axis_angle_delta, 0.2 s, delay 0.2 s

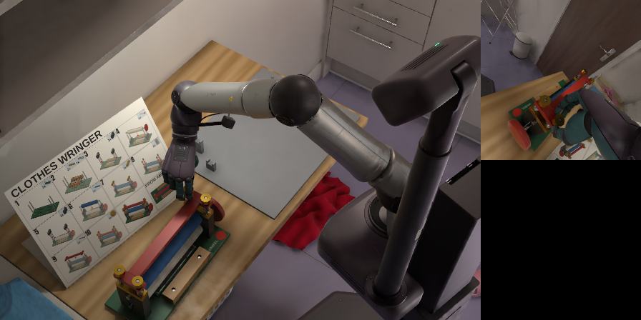R 449 312 174, 0 0 -100, -65 76 0, 22, tips 15 29 125, 24 65 125, 6 66 125, -10 40 66, -22 39 59. Base. Camera -411 837 1534, 49 -39 -78, -62 -78 0

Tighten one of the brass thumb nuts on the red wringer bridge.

position: 0.0 -0.1 0.0; rotation: 0.06 -0.05 -1.00 2.0; gripper: 0.1; thumb: 0.4 3.6 -1.6; index: -0.3 -1.8 -0.7; middle: -0.1 -1.8 -0.8; ring: 0.0 0.0 -0.5; little: 0.2 0.0 -0.4
